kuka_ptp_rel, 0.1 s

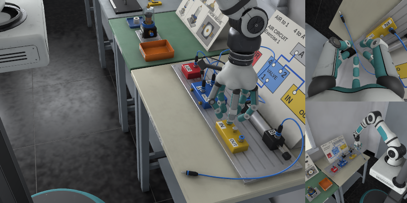R joints 16 52 91 -15 41 6, 597 -198 186, -9 -16 -98, 98 -18 -6, 40, tips 0 -28 147, 27 -8 147, 16 23 146, -16 23 147, -26 -9 146. Torso joints 875. Base. Camera 206 -770 771, 22 74 -64, 96 -29 0

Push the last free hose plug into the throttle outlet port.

PTP_REL {A1 1.11, A2 0.93, A3 -0.62, A4 0.71, A5 3.83, A6 -0.84}
GRIP(39.9)
